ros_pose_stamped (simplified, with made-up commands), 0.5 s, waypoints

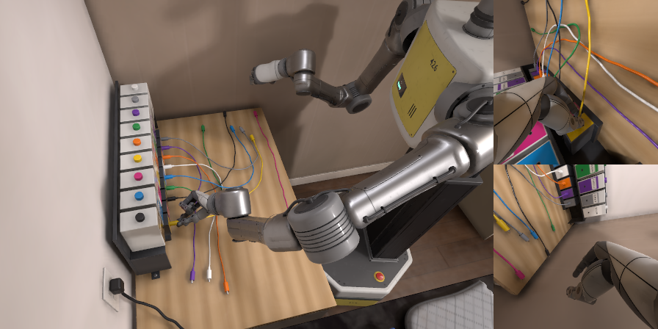R 516 -316 182, 16 -65 -74, 97 24 0, 11, tips 15 31 134, 16 70 136, 7 47 80, -11 44 71. L 749 227 58, 75 39 -53, -24 91 34, 0, tips 17 -40 135, 18 -57 136, 7 -48 68, -11 -46 60. Base. Camera 568 691 966, -2 -61 -79, -100 -3 4
right_pose: {position: {x: 0.5156, y: -0.3165, z: 0.1821}, orientation: {x: 0.577, y: 0.733, z: -0.222, w: 0.284}}
right_gripper: {position: 0.0113}
right_thumb: {thumb_x: 0.0154, thumb_y: 0.0313, thumb_z: 0.1343}
right_index: {index_x: 0.0163, index_y: 0.0703, index_z: 0.1356}
right_middle: {middle_x: 0.0067, middle_y: 0.0472, middle_z: 0.0798}
right_ring: {ring_x: -0.0107, ring_y: 0.0436, ring_z: 0.0708}
left_pose: {position: {x: 0.7486, y: 0.2272, z: 0.0584}, orientation: {x: -0.032, y: 0.873, z: 0.209, w: 0.440}}
left_gripper: {position: 0.0000}
left_thumb: {thumb_x: 0.0167, thumb_y: -0.0395, thumb_z: 0.1346}
left_index: {index_x: 0.0177, index_y: -0.0568, index_z: 0.1359}
left_middle: {middle_x: 0.0067, middle_y: -0.0483, middle_z: 0.0678}
left_ring: {ring_x: -0.0106, ring_y: -0.0457, ring_z: 0.0601}
base: {forward: 0.0000, left: 0.0000, turn_left: 0.000}

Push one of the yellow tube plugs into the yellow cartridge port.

right_pose: {position: {x: 0.5159, y: -0.3160, z: 0.1822}, orientation: {x: 0.577, y: 0.733, z: -0.222, w: 0.284}}
right_thumb: {thumb_x: 0.0152, thumb_y: 0.0314, thumb_z: 0.1343}
right_index: {index_x: 0.0159, index_y: 0.0705, index_z: 0.1356}
right_middle: {middle_x: 0.0066, middle_y: 0.0474, middle_z: 0.0800}
right_ring: {ring_x: -0.0112, ring_y: 0.0435, ring_z: 0.0707}
left_pose: {position: {x: 0.7439, y: 0.2244, z: 0.0564}, orientation: {x: -0.037, y: 0.869, z: 0.214, w: 0.445}}
left_gripper: {position: 0.0004}
left_thumb: {thumb_x: 0.0181, thumb_y: -0.0524, thumb_z: 0.1307}
left_index: {index_x: 0.0198, index_y: -0.0438, index_z: 0.1312}
left_middle: {middle_x: 0.0067, middle_y: -0.0483, middle_z: 0.0677}
left_ring: {ring_x: -0.0105, ring_y: -0.0453, ring_z: 0.0605}
base: {forward: 0.0005, left: 0.0001, turn_left: 0.001}
